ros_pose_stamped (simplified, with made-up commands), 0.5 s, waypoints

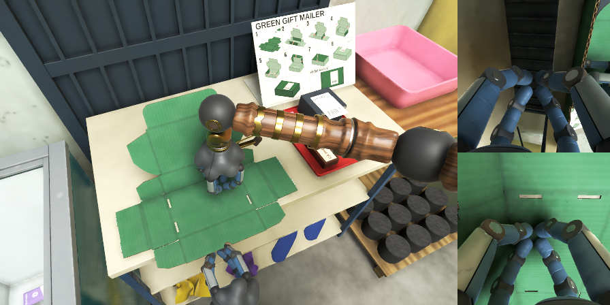R 742 -53 841, 0 0 -100, -59 80 0, 14, tips 0 -16 179, 17 0 179, 0 17 179, -17 1 179. L 592 52 766, 97 -15 -20, 24 68 70, 14, tips 0 17 179, 17 0 179, 0 -17 179, -17 0 179. Base. Camera 362 152 1530, 53 -32 -78, -53 -85 0
right_pose: {position: {x: 0.7419, y: -0.0531, z: 0.8408}, orientation: {x: -0.312, y: 0.950, z: -0.002, w: 0.001}}
right_gripper: {position: 0.0142}
right_thumb: {thumb_x: 0.0000, thumb_y: -0.0164, thumb_z: 0.1787}
right_index: {index_x: 0.0170, index_y: 0.0000, index_z: 0.1787}
right_middle: {middle_x: 0.0001, middle_y: 0.0173, middle_z: 0.1786}
right_ring: {ring_x: -0.0169, ring_y: 0.0005, ring_z: 0.1787}
left_pose: {position: {x: 0.5917, y: 0.0517, z: 0.7658}, orientation: {x: 0.349, y: 0.690, z: 0.199, w: 0.602}}
left_gripper: {position: 0.0138}
left_thumb: {thumb_x: 0.0000, thumb_y: 0.0168, thumb_z: 0.1789}
left_index: {index_x: 0.0166, index_y: 0.0004, index_z: 0.1785}
left_middle: {middle_x: -0.0002, middle_y: -0.0166, middle_z: 0.1787}
left_ring: {ring_x: -0.0168, ring_y: 0.0004, ring_z: 0.1787}
base: {forward: 0.0000, left: 0.0000, turn_left: 0.000}

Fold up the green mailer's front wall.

right_pose: {position: {x: 0.7389, y: -0.0533, z: 0.8258}, orientation: {x: -0.309, y: 0.951, z: 0.002, w: -0.001}}
right_gripper: {position: 0.0193}
right_thumb: {thumb_x: 0.0000, thumb_y: -0.0204, thumb_z: 0.1807}
right_index: {index_x: 0.0191, index_y: 0.0010, index_z: 0.1806}
right_middle: {middle_x: 0.0001, middle_y: 0.0194, middle_z: 0.1801}
right_ring: {ring_x: -0.0209, ring_y: -0.0016, ring_z: 0.1807}
left_pose: {position: {x: 0.5832, y: 0.0570, z: 0.8158}, orientation: {x: 0.362, y: 0.718, z: 0.186, w: 0.565}}
left_thumb: {thumb_x: 0.0000, thumb_y: 0.0173, thumb_z: 0.1789}
left_index: {index_x: 0.0169, index_y: 0.0004, index_z: 0.1787}
left_middle: {middle_x: -0.0005, middle_y: -0.0163, middle_z: 0.1791}
left_ring: {ring_x: -0.0171, ring_y: 0.0003, ring_z: 0.1789}
base: {forward: 0.0001, left: 0.0001, turn_left: -0.001}
